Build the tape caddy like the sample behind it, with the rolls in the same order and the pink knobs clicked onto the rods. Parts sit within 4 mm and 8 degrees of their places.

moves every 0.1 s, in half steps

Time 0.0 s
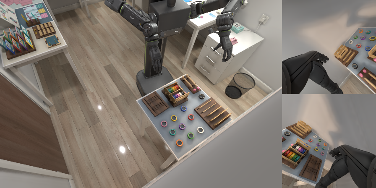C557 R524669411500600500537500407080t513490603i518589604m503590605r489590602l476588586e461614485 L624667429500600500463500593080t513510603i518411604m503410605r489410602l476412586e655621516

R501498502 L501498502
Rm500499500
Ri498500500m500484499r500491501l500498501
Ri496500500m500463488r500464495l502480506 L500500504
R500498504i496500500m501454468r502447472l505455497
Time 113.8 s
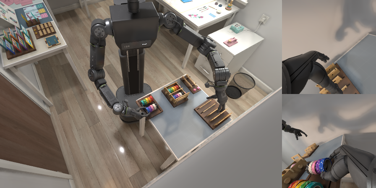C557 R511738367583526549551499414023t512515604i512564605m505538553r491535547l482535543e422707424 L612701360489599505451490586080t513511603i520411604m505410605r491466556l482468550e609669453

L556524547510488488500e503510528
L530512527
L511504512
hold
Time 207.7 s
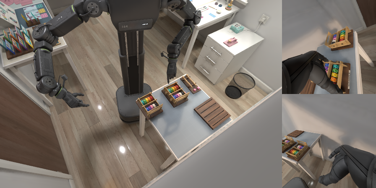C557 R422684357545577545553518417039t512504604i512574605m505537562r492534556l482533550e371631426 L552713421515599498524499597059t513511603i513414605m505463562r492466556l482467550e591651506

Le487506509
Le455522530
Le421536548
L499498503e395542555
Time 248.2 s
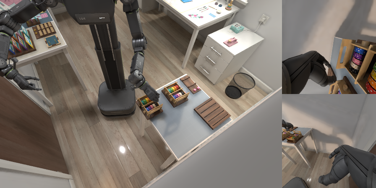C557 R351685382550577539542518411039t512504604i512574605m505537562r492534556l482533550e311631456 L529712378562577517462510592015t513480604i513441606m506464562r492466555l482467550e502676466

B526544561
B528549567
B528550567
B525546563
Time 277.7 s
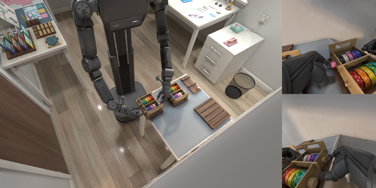C557 R500737366574550545552500414021t512516604i513563605m506536562r492534556l482533550e423674416 L535737387450582472451500587018t512482604i512439606m506464563r492466555l482467550e541677491

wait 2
L498498501
hold
R502498504 L496498500
R505498506 L495500498
R509498509 L489500497
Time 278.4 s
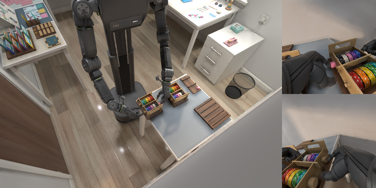C557 R501737366574550545552500414021t512516604i513563605m506536562r492534556l482533550e423674417 L534737387450582472451500587021t512484604i512437606m506464563r492466555l482467550e541677490

R513498511 L487498493
R515498512 L485498492
R519500515 L482500491
R523500517 L477500491i502501500
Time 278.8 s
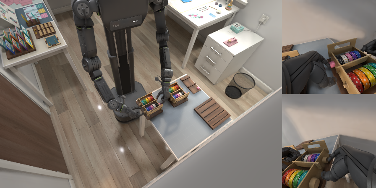C557 R501737367575550544550500414021t512516604i512562605m506536562r492534556l482533550e423675418 L534737386451582471450500587021t512484604i511436605m506464563r492466555l482467550e539678490

R525500518 L477498490
L477498490
R525500518i502501501 Li503503500
hold
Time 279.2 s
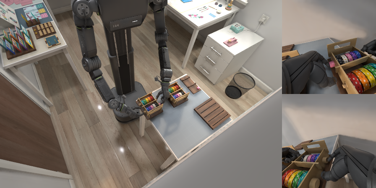C557 R502737366575551542549500413021t512515604i512562604m506536562r492534556l482533550e423675418 L533737386452583471449500586022t512484604i511435605m506464563r492466555l482467550e538678490

Li503504500
Ri502502502 Li503504501
hold
R525500521i503503502 L477498490i504505501
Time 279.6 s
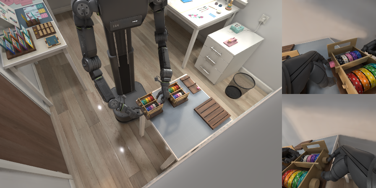C557 R502737366575551542549500413020t512516604i512561605m506536562r492534556l482533550e423675418 L533737386452583471448500586022t512484604i511436605m506464563r492466555l482467550e537678490

R527500522 L474498489
R530500523 L471498488
R533500524i503503502 L470498486i504506500
R534500525i504503502 L469500484i505506500
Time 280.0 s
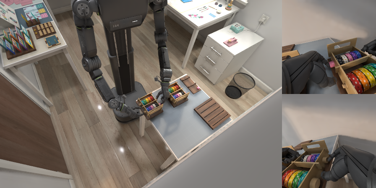C557 R502737366575551542548500412021t512516604i512562605m506536562r492534556l482533550e423675418 L534737386452583471448500585022t512484604i511435605m506464563r492466555l482467550e537678490

Li505507500
Li505508500
R500500500500500500500 L500500500500500500500t500501500i505507500
Ri505502502 Li506507500
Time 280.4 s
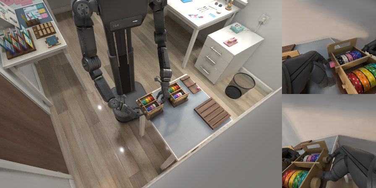C557 R502737366576551541547500412022t512516604i511564605m506536562r492534556l482533550e422675419 L534737386453583470447500585021t512484604i511436605m506464563r492466555l482467550e536678490

hold
Ri503499501
Ri503499500 L494498501i503501500
Ri502498500
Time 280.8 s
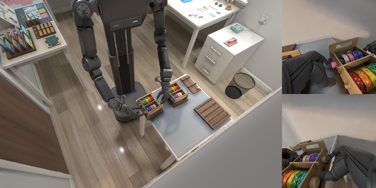C557 R501737366576551540547500411023t512516604i515565607m506536562r492534556l482533550e422675419 L535737386453583471446500584020t512485604i515440605m506464563r492466555l482467550e536678490

R505498509501490497500 L490496503497510504500i502500500
R504498512501484497500i501497500 L488496504496514505500i502499500
R501498511501484497500 L494496505496514505500
R497498508i501496499 L498498505i501500501
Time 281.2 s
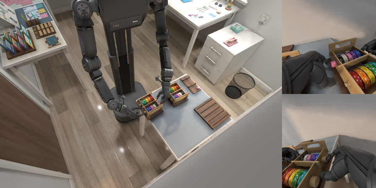C557 R501737366574550544551500414023t512516604i514565606m506536562r492534556l482533550e423674417 L534736386451582472451500587021t512485604i515438605m506464563r492466555l482467550e540677490

R496498505i501495499 L502498499499504503500i501500501
R494498501 L505498488501500502500i501500501
Ri500496499 L510498477500496500500i501499500
R496498500 L512500471i500499500
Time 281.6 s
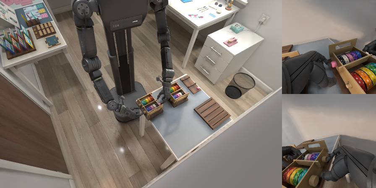C557 R500737366574550546553500415020t512515604i515561605m506536562r492534556l482533550e423674416 L535736385450582472451500587021t512485604i515438606m506464563r492466555l482467550e542677489

Ri499500500 L505500475500496500500
Ri498502500 L494498480i498499499
L485498490i497499499
Ri499502500 L485498492
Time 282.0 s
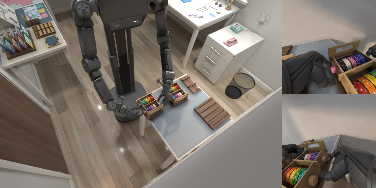C557 R500737366573550546553500415021t512516604i513561605m506536562r492534556l482533550e423674416 L535737381450582471450500586022t512485604i514437605m506464563r492466555l482467550e541677485

Li499500500
L495500498
hold
L498498501t501500500
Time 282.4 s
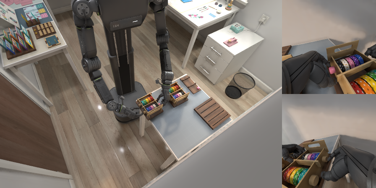C557 R500737366573550546553500415021t512516604i513563605m506536562r492534556l482533550e423674416 L534737380450582471450500586022t512485604i513436605m506464563r492466555l482467550e539678484

hold
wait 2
R500498500 L505500502499500498500
R501500497 L513500500
R501500497500498500500 L520500503
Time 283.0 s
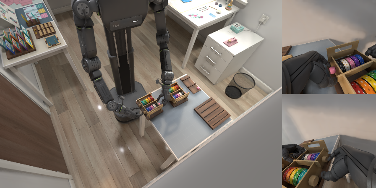C557 R500737366573550546553500415021t512516604i513563605m506536562r492534556l482533550e423674416 L535737380451582471450500586022t513485604i513436605m506464563r492466555l482467550e540677484

L521498509
L510498519
L498498526
L485498532
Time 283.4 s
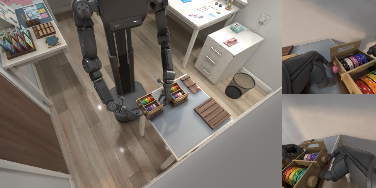C557 R500737365573550547554500416021t512516604i513563605m506536562r492534556l482533550e424674415 L537736382451582471450500586022t513485604i513436605m506464563r492466555l482467550e542677486

L481498533
R499498503 L483498523
hold
L495500503
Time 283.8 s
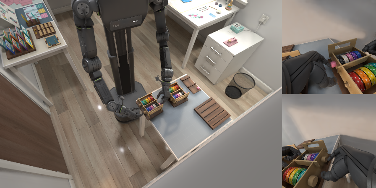C557 R500737366573550547554500416021t512516604i513563605m506536562r492534556l482533550e424674415 L534736386451582471450501586022t513485604i513436605m506464563r492466555l482467550e540677490

R501498502
R502498504 L496500500
R505498506 L493500499
R510498511 L487498498
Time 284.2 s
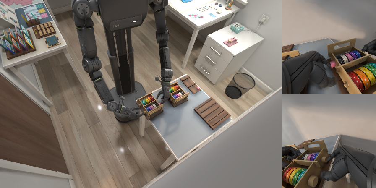C557 R500737366573550547554500416021t512516604i513563605m506536562r492534556l482533550e424674416 L534737386451582471450500586022t513485604i513436605m506464563r492466555l482467550e539678490

R515498512 L482498496
R520498517 L477498494
R525498521 L469498492
R529500525 L462498488
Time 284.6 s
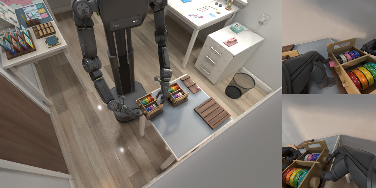C557 R501737366573551545553500415021t512516604i512562604m506536562r492534556l482533550e423674417 L533736386452583471448500586023t513485604i511434605m506464563r492466555l482467550e537678490

R534500530501496497500 L459500486e486504487
Ri502500502 L459500486497504504500i503505501e497502486
R535500529 L461500486e509500486
R500500500500500500500i502500503 L500500500500500500500t500503500i505507501e502500499
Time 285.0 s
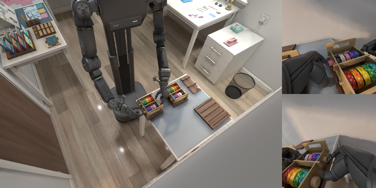C557 R501737366574551543550500414021t512516604i512563604m506536562r492534556l482533550e423675418 L532736386454583469445501584026t513485604i510428605m506464563r492466555l482467550e534679491

Li505510501e501500497
Ri503500502 Li505512500
Li504509500
hold
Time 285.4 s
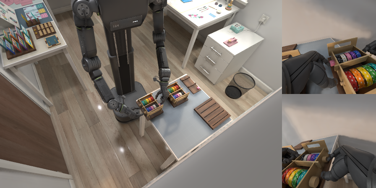C557 R501737366575551542549500413021t512516604i513563607m506536562r492534556l482533550e422675418 L533737386455584469445501583026t513487604i513435606m506464563r492466555l482467550e534679491

Ri501500500 L494498501
R500498504502494499500 L498498501499506503500
R495498503503488496500i501500499 L508498503497512506500
R488498499503486496500i501499499 L518498500497514506500i502502499
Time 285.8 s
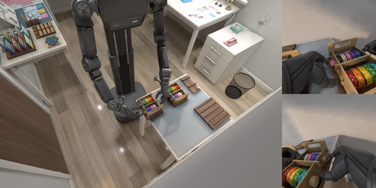C557 R500737366574551544552500414022t512516604i513563606m506536562r492534556l482533550e423674417 L533736386453583470447500585024t513488604i514437606m506464563r492466555l482467550e537678491

R487498498 L522498491498512505500
R488500495i499500499 L524500481i499497500
R492498497i499500500 L519498472i498495500
L510498472i498496500
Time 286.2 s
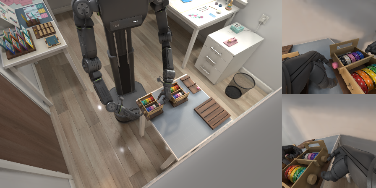C557 R499737365572549548555500417021t512516604i513562605m506536562r492534556l482533550e424673415 L537737384449582472451500587025t513488604i514436605m506464563r492466555l482467550e544676487

L498498479i498498500
L488498486
L485498492
L487498496
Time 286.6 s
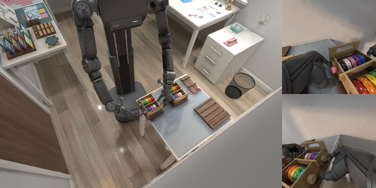C557 R498737365572549548555500417021t512516604i513562606m506536562r492534556l482533550e423673415 L536736380449582472451500587026t513488604i512434605m506464563r492466555l482467550e544677484

hold
L495500498
hold
hold
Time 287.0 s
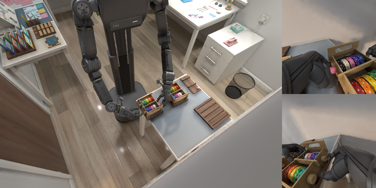C557 R498737365572549548555500417021t512516604i513562606m506536562r492534556l482533550e423673415 L535737380449582472451500587026t513488604i512434605m506464563r492466555l482467550e543677483

hold
L499498503
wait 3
L496500497499498498500t500495500i500505500
L494500492501496497500t500489500i500511500
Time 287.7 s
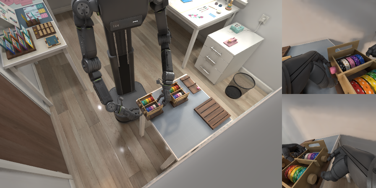C557 R498737365572549548555500417021t512516604i513562606m506536562r492534556l482533550e423673415 L535737380450582472451500587022t513485604i512437605m506464563r492466555l482467550e543677483

L494500492t500488500i500512500
Lt500492500i500505500
Lt500497499i501505499m500500499
Lt501492498i502510497m500500498r500500498l500500498
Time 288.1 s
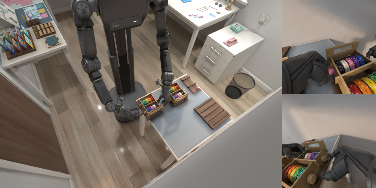C557 R498737365572549548555500417021t512516604i513562606m506536562r492534556l482533550e423673415 L534737378451582472450500587008t513476604i513446605m506464562r492466555l482467550e540677482

Lt501487496i502515495m500500497l501500498
Li502513496m500500497r500500498
L502498504m500500497r500500498l501499498
L505498504t501488496m500500497r500500498
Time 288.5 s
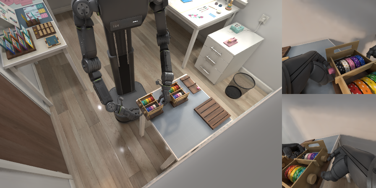C557 R498737365572549548555500417021t512516604i513562606m506536562r492534556l482533550e423673415 L534737379451582472450500587006t513474604i513448605m506463558r492466552l483467547e540677482

L505498506r500500498l500500498
L505498506m500500497r500500498l500500498
hold
Lm500500498r500500498l500500498
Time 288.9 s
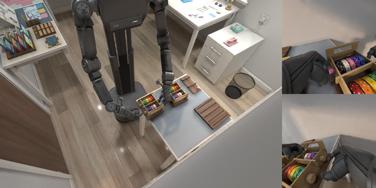C557 R498737365572549548555500417021t512516604i513562606m506536562r492534556l482533550e423673415 L535737379451582472450500587006t514474604i514448605m506463555r492466550l482467545e541677483

hold
Lm500499498r500499498l500499499
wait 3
R483490502 Lt500494498i501506498
R465480507500502500500 L502498504t499500500i500501500
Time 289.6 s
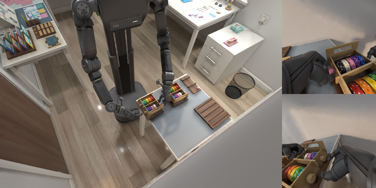C557 R498737365572549548555500417021t512516604i513562606m506536562r492534556l482533550e423673415 L535737379451582472450500587007t514475604i514447605m506462553r492465548l482466544e541677483

R449476531498504501500 L505498504t500501500i500499500
R443476559498506501500 L505496506t500501500i500498500
R452488568 L513484511500502496500t500502500i500498500
R465500559500504500500 L522470516503504489500t500502500i500497500
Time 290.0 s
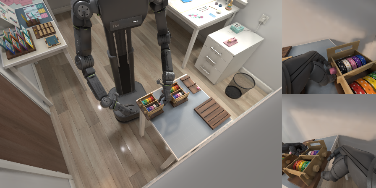C557 R489733372573551546553500415021t512516604i513562606m506536562r492534556l482533550e409675424 L536736380451582472450500587010t513477604i514445605m506462553r492465548l482466544e542677484

R483506536 L533460521508508471500t500503500i500497500m500500501r500500501l500500501
L539456523513512452500t500503500i500497500m500501505l500500502
L542456523517516437500i499497500m500502506r500501505l500501502
R499500503 L543460525519518429500t499502500m500501506
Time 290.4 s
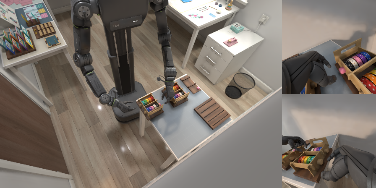C557 R487734376574550545552500415021t512516604i513562606m506536562r492534556l482533550e407676428 L543730383470593480456505590014t513480604i513441605m506464557r492466550l482466545e543677487

L545464526518518427500m500500504l501502503
L546468528520520426500m500499503r500500502
L547472530520520426500t500501501r500500502
L550474530520520426500l500500501
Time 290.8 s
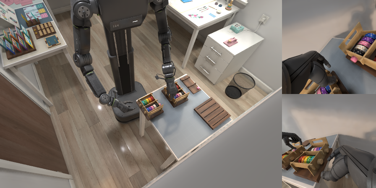C557 R487734376574550545552500415021t512516604i513562606m506536562r492534556l482533550e407676428 L552724388510599492471511595017t513481604i513440605m506463562r492466554l482468548e544676489

L552476531518518427500r500500501l500500501
L555478532519518429500
L560482536519518429500l500500501
L565484538521518428500
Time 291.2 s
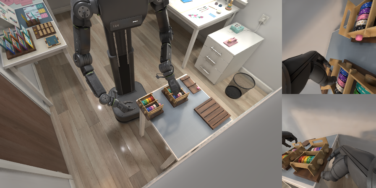C557 R487734376574550545552500415021t512516604i513562606m506536562r492534556l482533550e407676428 L563720394550587499486509599017t513482605i513440605m506463562r492466555l482468549e547675491

L578486545521518428500l500499501
L590488552518518432500e549476533
L608490559512514451500
L624494564508508471500
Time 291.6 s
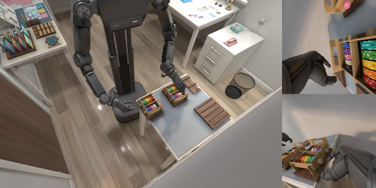C557 R487734376574550545552500415021t512516604i513562606m506536562r492534556l482533550e407676428 L578717402579561500498502600017t513482605i513440605m506463562r492466555l482467550e555672497

L633504568
L633518568
L624542564
L613564556
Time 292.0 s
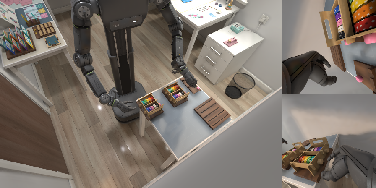C557 R487734376574550545552500415021t512516604i513562606m506536562r492534556l482533550e407676428 L601720413582557500500500600017t513482605i513440605m506463562r492466555l482467550e564664505

L583582542e499504489
L551586528e482520474
L522574516e475524470
L505552506e478520475
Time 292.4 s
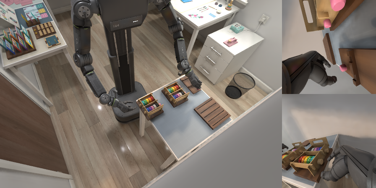C557 R487734376574550545552500415021t512516604i513562606m506536562r492534556l482533550e407676428 L612734418582557500500500600017t513482605i513440605m506463562r492466555l482467550e563666502

L499528503
L496512502
hold
hold
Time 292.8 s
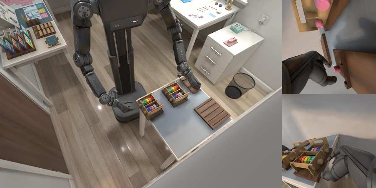C557 R487734376574550545552500415021t512516604i513562606m506536562r492534556l482533550e407676428 L612738418582558500499500600017t513482605i513440605m506463562r492466555l482467550e561668500

hold
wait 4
L500514500
L502526499
L502526499
